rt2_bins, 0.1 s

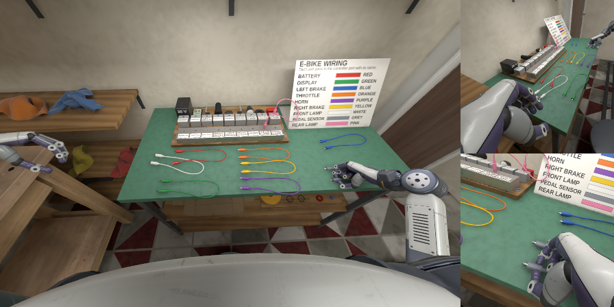R 392 -431 -4, 0 44 -90, 100 1 0, 1, tips 18 34 106, 19 57 107, 7 45 63, -10 41 57, -22 42 51. L 390 479 183, -25 -49 -84, -75 64 -15, 24, tips 15 -28 124, 21 -66 125, 4 -66 125, -12 -67 122, -27 -69 109. Base. Camera 125 -4 540, 61 -3 -79, -5 -100 0

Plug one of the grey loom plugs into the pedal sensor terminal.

0 128 128 130 128 128 128 255 128 128 128 128 128 128 128 128 128 128 130 127 128 128 128 128 128 128 128 128 128 193 128 128 128 128 128 128 128 128 128 128 128 128 128 128 128 128 128 128
